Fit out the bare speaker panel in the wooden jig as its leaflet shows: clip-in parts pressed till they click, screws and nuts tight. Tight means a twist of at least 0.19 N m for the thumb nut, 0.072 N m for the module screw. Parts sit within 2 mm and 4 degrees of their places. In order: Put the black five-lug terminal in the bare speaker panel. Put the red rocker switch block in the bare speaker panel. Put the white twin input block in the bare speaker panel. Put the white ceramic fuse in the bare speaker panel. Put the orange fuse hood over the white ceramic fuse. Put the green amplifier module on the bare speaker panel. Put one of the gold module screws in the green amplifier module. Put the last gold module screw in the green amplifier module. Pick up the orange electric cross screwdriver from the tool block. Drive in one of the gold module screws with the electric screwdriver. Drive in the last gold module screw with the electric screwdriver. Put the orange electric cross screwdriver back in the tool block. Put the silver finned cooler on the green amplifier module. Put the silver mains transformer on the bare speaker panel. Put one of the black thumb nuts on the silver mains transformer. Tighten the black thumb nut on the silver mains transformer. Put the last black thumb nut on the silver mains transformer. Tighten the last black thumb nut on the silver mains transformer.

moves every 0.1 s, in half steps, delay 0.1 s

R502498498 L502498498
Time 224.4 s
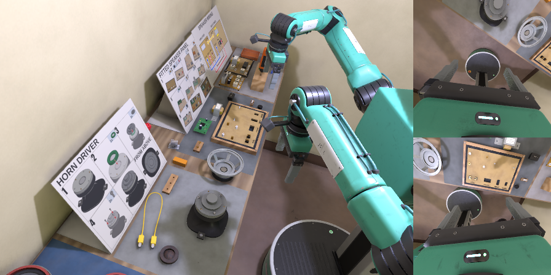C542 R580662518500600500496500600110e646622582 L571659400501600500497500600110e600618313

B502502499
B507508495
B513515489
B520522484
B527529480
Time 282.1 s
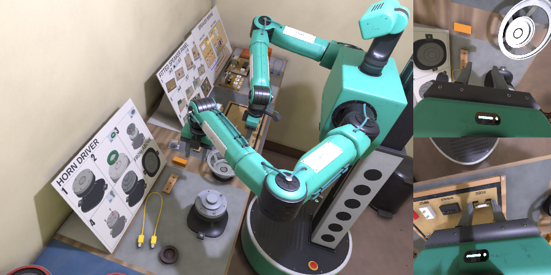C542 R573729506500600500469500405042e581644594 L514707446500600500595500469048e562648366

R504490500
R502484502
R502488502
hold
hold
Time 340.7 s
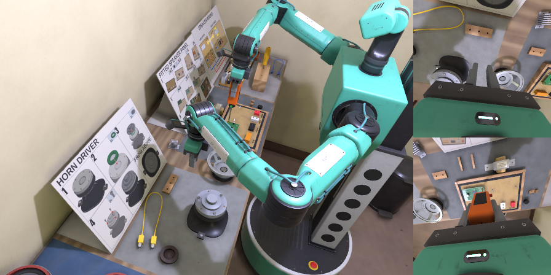C542 R552689528499600500530500595042e594627611 L512707440500600500532500595021e564649363

hold
R502508502
hold
hold
hold
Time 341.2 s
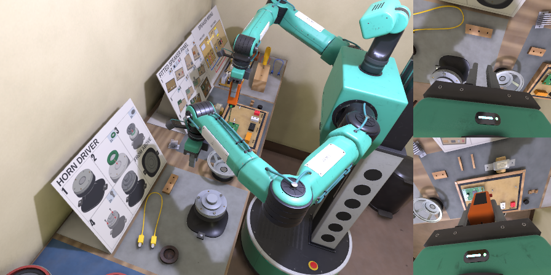C542 R552689528499600500529500596042e594627611 L512707440500600500532500595021e564649363

hold
hold
hold
hold
hold
hold
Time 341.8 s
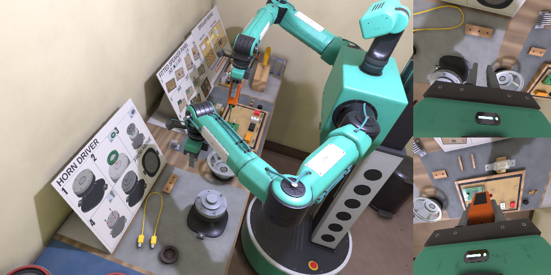C542 R552689528499600500529500596042e594627611 L512707440500600500532500595021e564649363

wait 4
R502504502
R502500502500502500500
R502498502500490500500
R504498502500480500500
R504496502500484500500
R504492502
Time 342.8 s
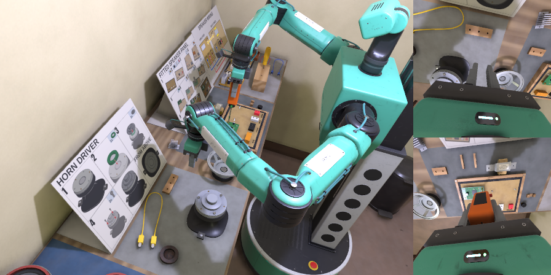C542 R552689528499600500520500598042e594628612 L512707440500600500532500595021e564649363

R502486502500500500500
R502484500
R502488500
hold
hold
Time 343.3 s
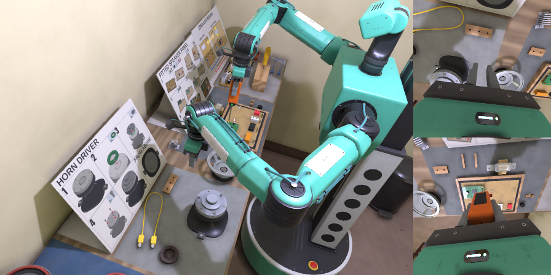C542 R552687528499600500519500598042e594627611 L512707440500600500532500595021e565649363

hold
R514478521500510500500
R524460542500520500500e535474533
R536452563500530500500
R543456577500538500500
R546468586500542500500
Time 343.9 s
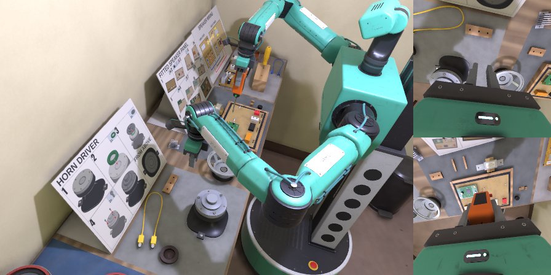C542 R558679541499600500540500592042e605622622 L512707440500600500532500595021e565649363

R546480592500544500500
R548488594500544498500e582502563
R550492592500546498500e585504559
R550494592500546500500e587510555
R550494594500546500500e593514552
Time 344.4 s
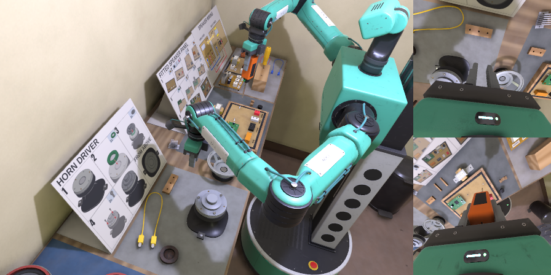C542 R570676563499600500571500570042e624622636 L512707440500600500532500595021e565649363

R550496594500546498500e592520546
R550494592502546498500e592522540
R548494592502546500500e591526534
R548494592502546500500e591528528
R550494592500544498500e590530522
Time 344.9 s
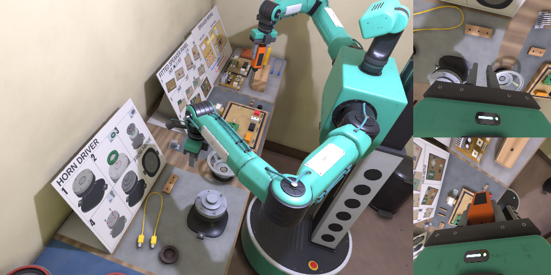C542 R582675588499600501594500533042e650628648 L512707440500600500532500595021e564649363

R550494592500544500500e592534518
R548494592502546500500e585534513
R548494592502546498500
R548494588502544498500
R543496579502538500500
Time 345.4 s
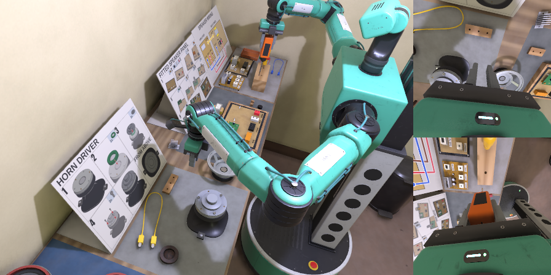C542 R595674614500600501600500491042e676637653 L512707440500600500532500595021e564649363

R531504557502528500500
R519512534502518500500
R507508515
R502500504500502500500
hold
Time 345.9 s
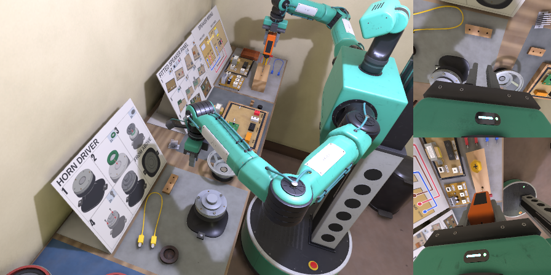C542 R601676625501600501596500472042e687644652 L512707440500600500532500595021e564649363

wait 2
R502496498
R502496496
hold
R502496496
hold
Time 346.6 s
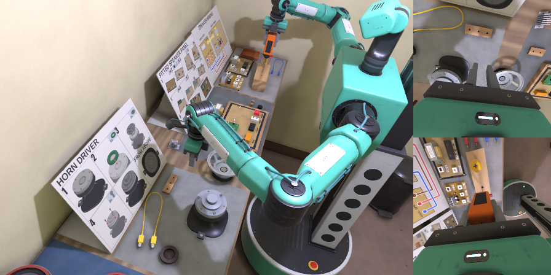C542 R601676625500600501596500472042e687644652 L512707440500600500532500595021e564649363

hold
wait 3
R502508500
R502520500
R502520498
R502516498
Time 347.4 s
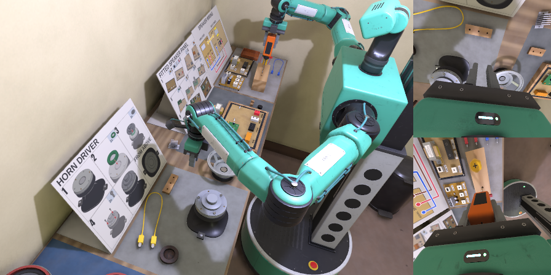C542 R601679624501600501596500472042e687645652 L512707440500600500532500595021e564649363

R502518498
R502524498
R502536500
R502548500
R502546500
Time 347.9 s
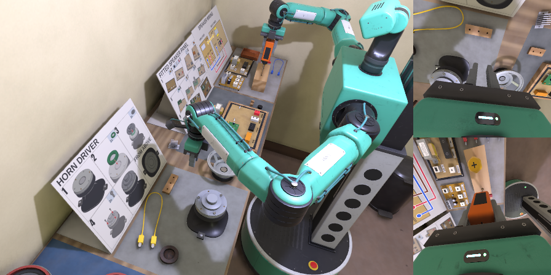C542 R601687624501600501596500472042e688647652 L512707440500600500532500595021e564649363

R502536498
R502524498
R502516498500500500516
R502508500
hold
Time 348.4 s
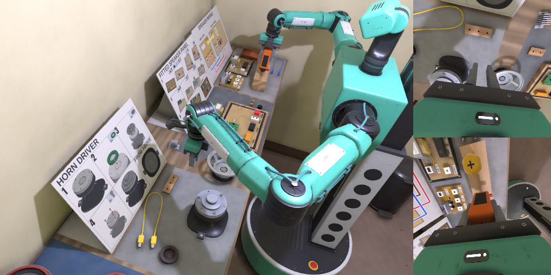C542 R601697624501600501596500472058e689648652 L512707440500600500532500595021e564649363

hold
hold
hold
R502456498 L492508527500520500528
R502414498 L481518556500542500500
R500398498e484474501 L473526577500556500500e446502565
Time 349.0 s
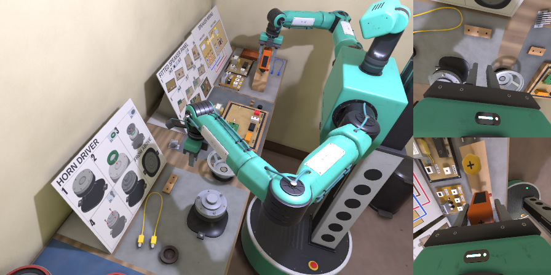C542 R601693624500600501596500472058e689648652 L511708442500600500538500593022e563649365

R502406504e486474501 L469528585500564500500e442502573
R518444523 L470528587500568502500e443510579
R534484543 L472530589500568502500e449514579
R546502562498500500500 L472530591500568502500e451512585
R548506568 L470528589500566502500
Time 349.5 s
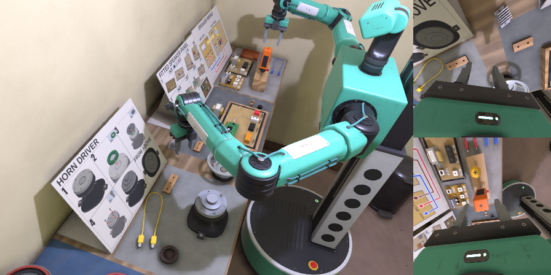C542 R604675629500600501596500472058e691646652 L503716465500600500583500555049e548651384

R541506557 L470528587500566500500
R530502540500500500500 L471530583500564500500
R516500519 L476528566500552502500
L484522546500538502500
L492512523502520502500
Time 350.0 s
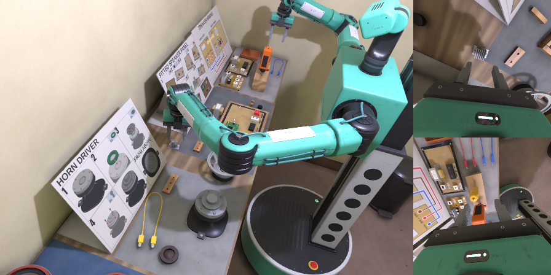C542 R613677643500600499596500472058e701653650 L495725488501600499600499499049e538656407

hold
R502496498 L500498498
hold
L502498498500500500500
hold
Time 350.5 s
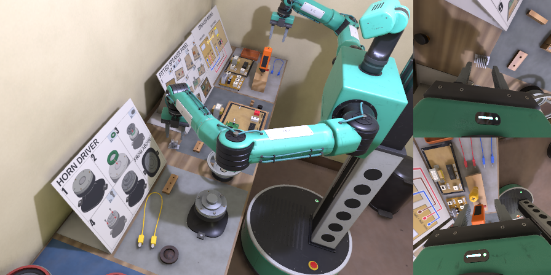C542 R613677643500600500596500472058e701653650 L494726492500600500600500491049e538657410

hold
hold
hold
R500498496 L499500494
hold
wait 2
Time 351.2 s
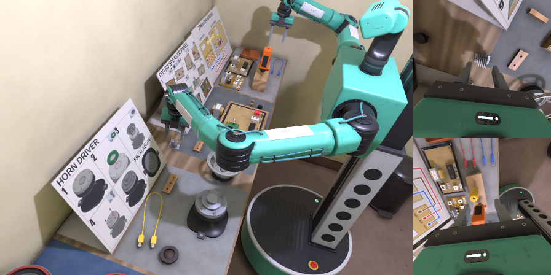C542 R613677643500600500596500472058e701652650 L494726491500600500600500491049e538657410

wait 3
L502520498500500500491
L502542498e501514506
L502546498
L500536498
L502522498
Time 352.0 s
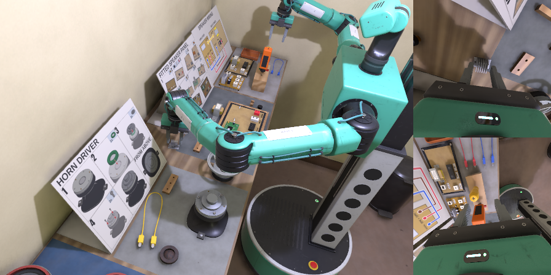C542 R613677643500600500596500472058e701652650 L494734491500600500600500490040e538660411

hold
hold
L500498498500500500477
hold
hold
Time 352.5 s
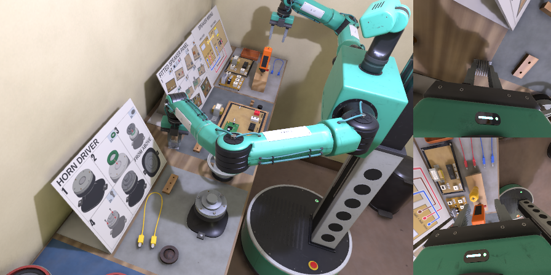C542 R613677643500600500596500472058e701652650 L494736491500600500600500490026e538661411

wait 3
L502488498
L506476497
L522466498
L540460500500502500500
L560448503500504500500
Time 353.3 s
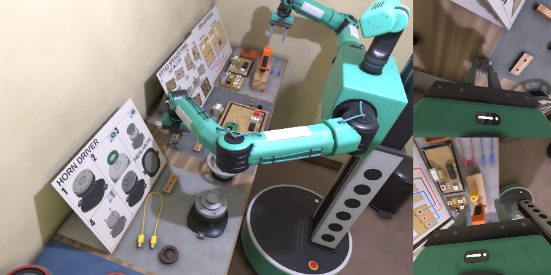C542 R613677643500600500596500472058e701652650 L497731491500600500600500490026e538658409

L575440503500506500500e506466473
L581436505
R502496498 L581434505500504498500
L583438513500506498500
L584446519500508498500
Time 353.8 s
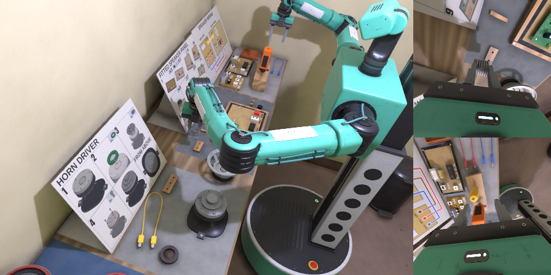C542 R613677643500600500596500472058e701653650 L515716493500600500599500486026e539651403

L585456531500508498500
L584466545500510500500
L583480557500512500500e485484556
L580490563500512498500e484488566
L576498566500512498500e485498576
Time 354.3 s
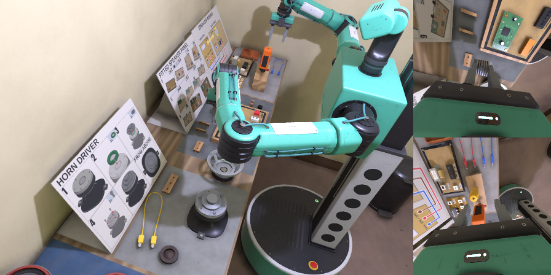C542 R613677643500600500596500472058e701653650 L537706503500600500598500478026e538646410

L570510564500512500500e487508577
L552540548502510500500e491522557
Re496502500 L533568529502506500500e495536539
L515572511
L504558502
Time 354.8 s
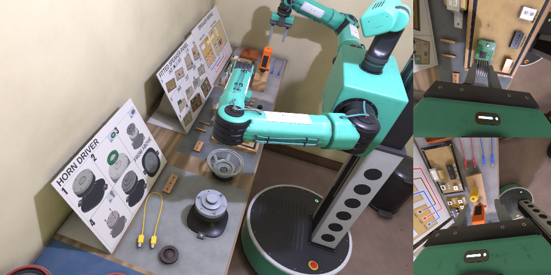C542 R613677643500600500596500472058e701652650 L553714518500600500595500469026e535650427

L500530498
hold
hold
hold
hold
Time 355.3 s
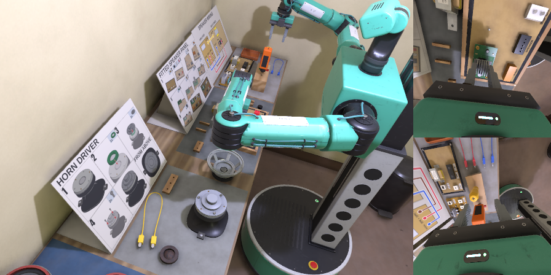C542 R613677643500600500596500472058e701652650 L554722518500600500595500469026e535654428

hold
L502500498
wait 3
L500504498500502500500
L500510498
L500514498500502500500
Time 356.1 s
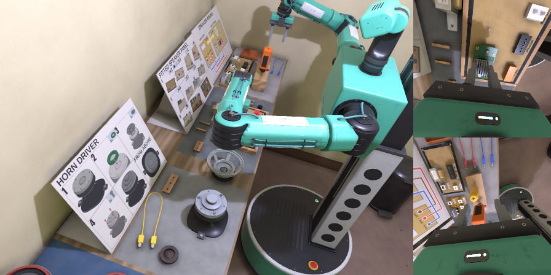C542 R613677643500600500596500472058e701652650 L554723518500600500595500468026e535655428

L500514498
L502514498
L502514498
L502516498
L502520498
